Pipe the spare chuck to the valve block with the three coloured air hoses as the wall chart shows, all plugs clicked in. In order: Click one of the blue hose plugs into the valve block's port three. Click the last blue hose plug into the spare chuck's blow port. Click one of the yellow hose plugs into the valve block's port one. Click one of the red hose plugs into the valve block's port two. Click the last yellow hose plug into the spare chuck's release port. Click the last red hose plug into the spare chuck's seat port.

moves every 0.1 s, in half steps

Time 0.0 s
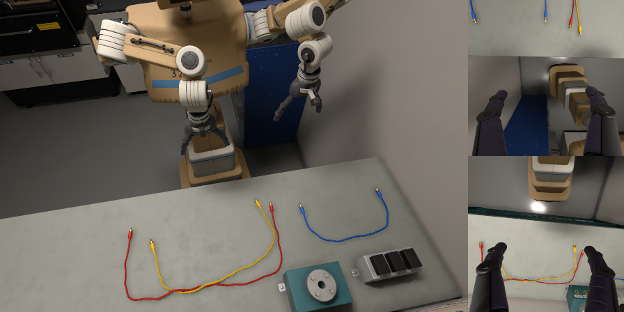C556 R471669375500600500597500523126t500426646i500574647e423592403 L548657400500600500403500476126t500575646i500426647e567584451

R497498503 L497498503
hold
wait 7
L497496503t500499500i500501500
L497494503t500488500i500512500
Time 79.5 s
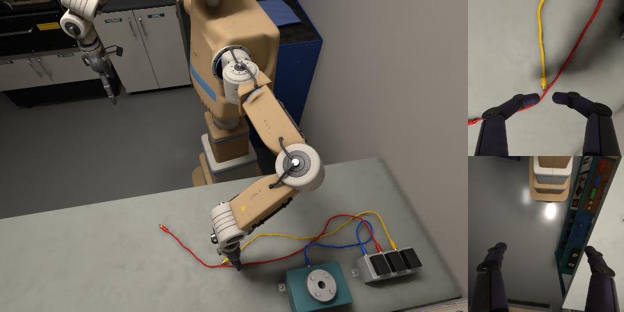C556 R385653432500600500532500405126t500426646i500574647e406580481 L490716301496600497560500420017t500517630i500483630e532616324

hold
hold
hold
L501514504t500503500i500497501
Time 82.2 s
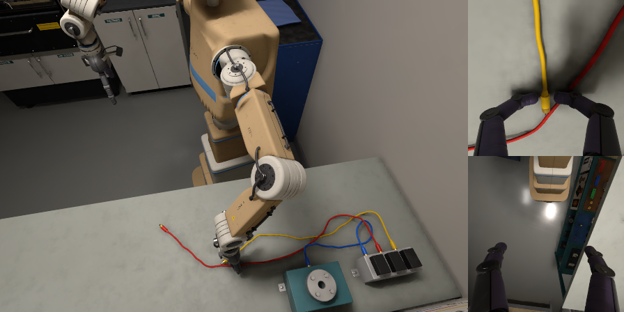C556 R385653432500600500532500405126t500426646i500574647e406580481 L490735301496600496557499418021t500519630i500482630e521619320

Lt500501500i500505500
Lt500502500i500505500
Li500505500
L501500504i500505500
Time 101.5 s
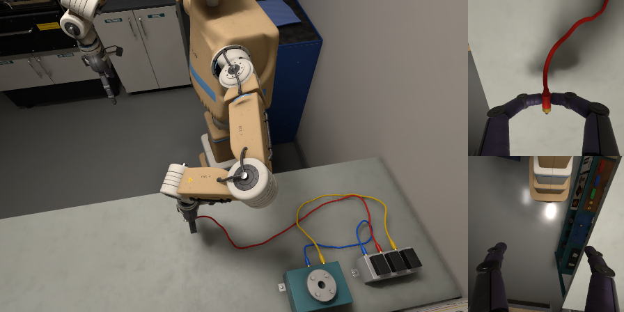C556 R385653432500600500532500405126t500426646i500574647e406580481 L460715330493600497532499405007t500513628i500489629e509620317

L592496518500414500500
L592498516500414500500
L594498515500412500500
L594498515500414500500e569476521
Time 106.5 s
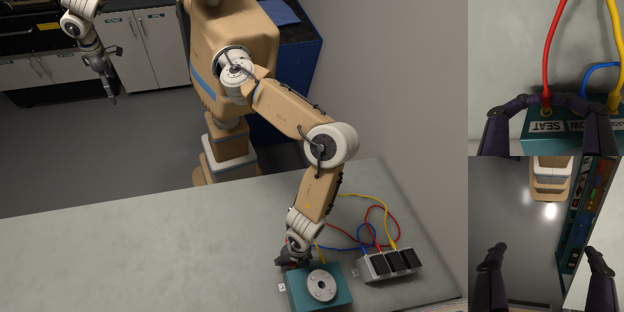C556 R385653432500600500532500405126t500426646i500574647e406580481 L542727296502599488598500518007t500513628i500489629e549609334

L506496488
L505496487
L505496487
L507496484
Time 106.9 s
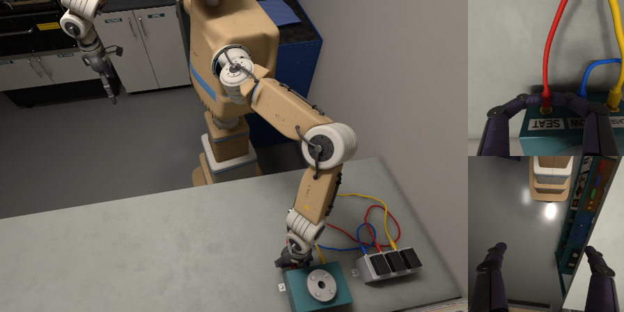C556 R385653432500600500532500405126t500426646i500574647e406580481 L542726295502599489598500518007t500513628i500489629e548610334

hold
hold
hold
L503496497
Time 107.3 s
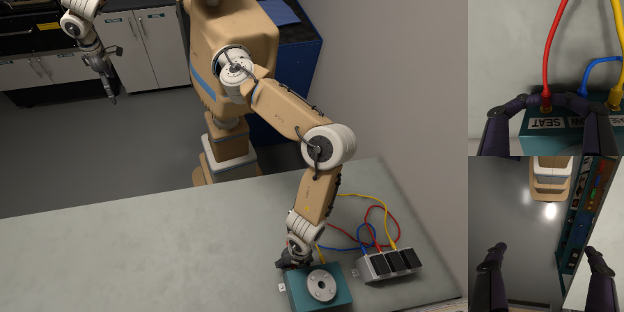C556 R385653432500600500532500405126t500426646i500574647e406580481 L542727295502599489598500518007t500513628i500489629e548610333

L503496503
L503496505
L504494507
hold
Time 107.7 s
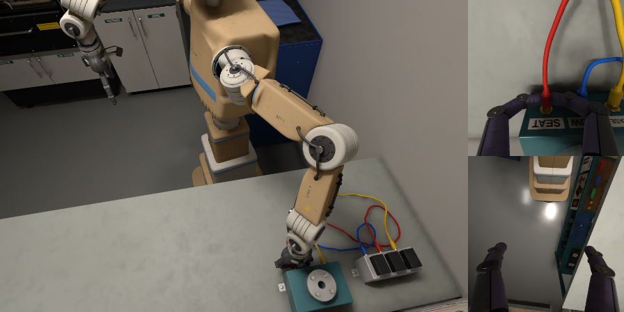C556 R385653431500600500532500405126t500426646i500574647e406580481 L542727295502599488598500518007t500513629i500489629e549610334

hold
hold
L503496505
Lt500490494i500516491
Lt500497498i500506497
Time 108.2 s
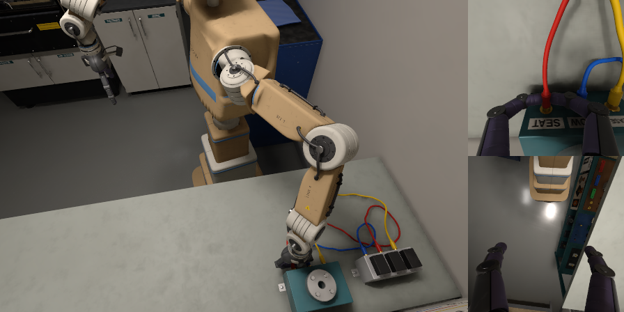C556 R385653432500600500532500405126t500426646i500574647e406580481 L542727295502599488598500518007t500513629i500489629e549610334

Lt500501500i500499500
Lt500503500i500498500
Lt500504500i500498500
hold
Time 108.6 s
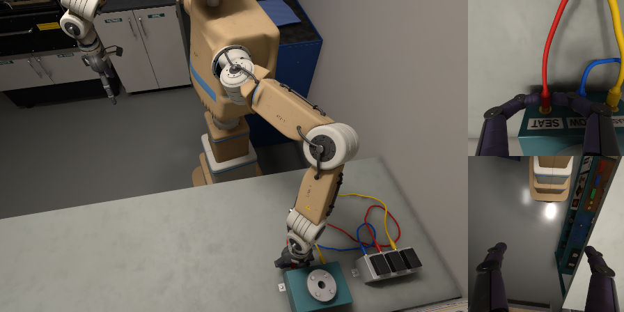C556 R385653432500600500532500405126t500426646i500574647e406580481 L542726295502599488598500518014t500516629i500485630e549609334

Lt500501500
Li500500499
L501496506
L499490513
L497480523
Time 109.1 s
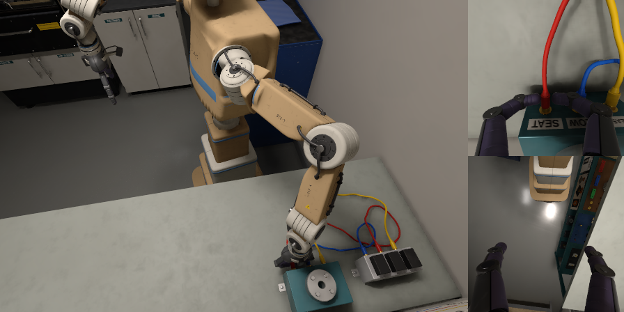C556 R385653432500600500532500405126t500426646i500574647e406580481 L542726296503599488598500518015t500517629i500485629e549609335

L495458534
L493436541i500499501
L496430536t500501501i500498501
L496438528
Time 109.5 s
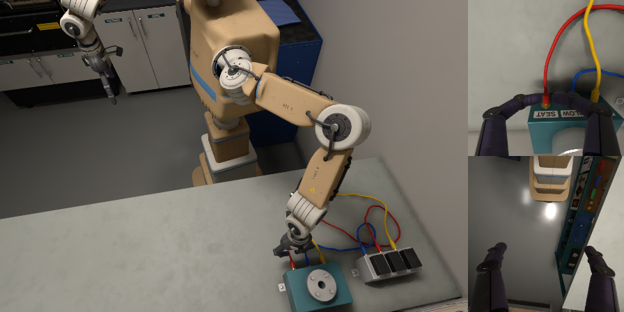C556 R385653432500600500532500405126t500426646i500574647e406580481 L541715303503599488598500518016t500517629i500484630e554600341

L497464515500500500500
L499484506i500499501
hold
hold
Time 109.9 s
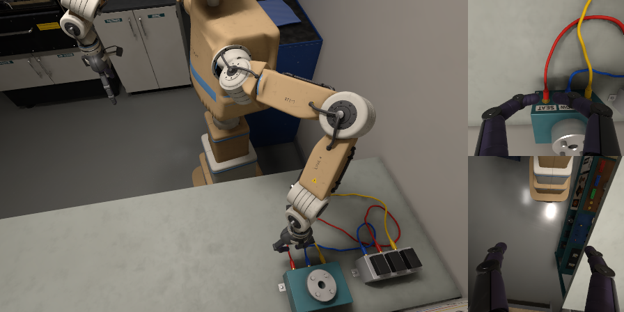C556 R385653432500600500532500405126t500426646i500574647e406580481 L541711304503599488598499518018t500518630i500483631e555597343

hold
hold
L499498504
hold
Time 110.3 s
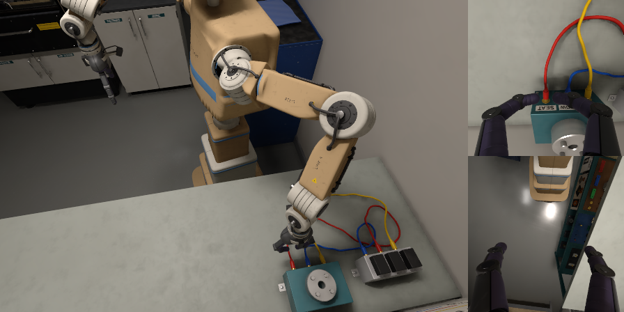C556 R385653432500600500532500405126t500426646i500574647e406580481 L541711304503599488598500518018t500518630i500483631e555597343

hold
hold
L499478521t500511501i500488500
L495456540t500517505i500476512
